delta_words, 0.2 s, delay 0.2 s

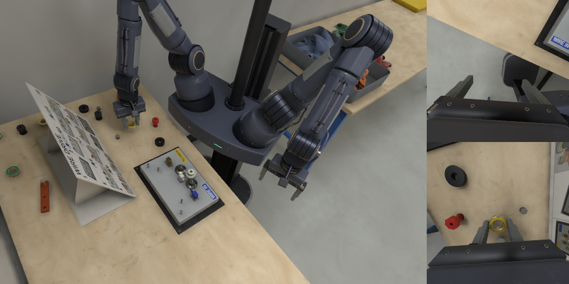R -203 898 797, 0 100 1, -87 0 -49, 39. L 333 796 492, 0 100 0, -83 0 56, 110. Base. Camera 1791, 11 77 63, 99 -15 0

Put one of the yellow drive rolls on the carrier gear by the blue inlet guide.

R right 70 up 43 near 71 ccw 2 close 12 L right 1 tipaway 0 B500500500
